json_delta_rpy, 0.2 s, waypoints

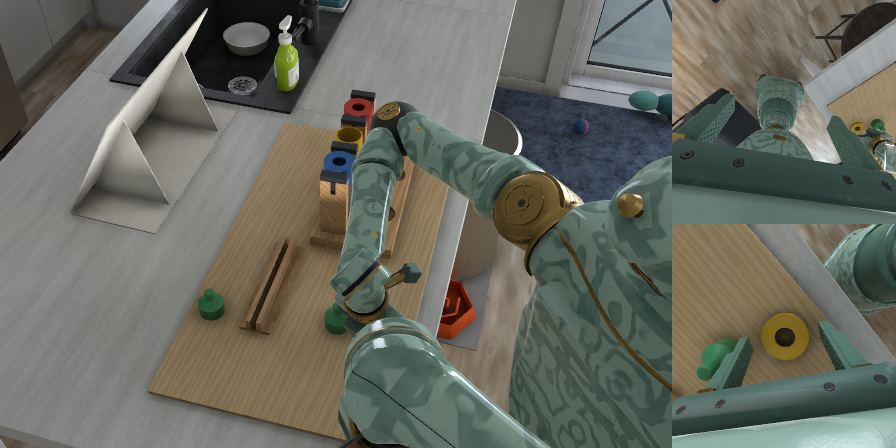R 238 -339 953, -24 -10 -96, -37 93 -1, 79. L 435 49 1297, 0 0 -100, 0 -100 0, 110. Base. Camera 599 312 1983, -28 -64 -71, -92 40 0

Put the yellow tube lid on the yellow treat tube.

{"right": {"position": {"x": 0.4, "y": -0.2, "z": -14.4}, "rotation": {"roll": 0.0, "pitch": -0.1, "yaw": 0.0}}, "left": {"position": {"x": -0.1, "y": -0.1, "z": 0.1}}, "base": {"forward": 0.1, "left": 0.1, "turn_left": 0.0}}
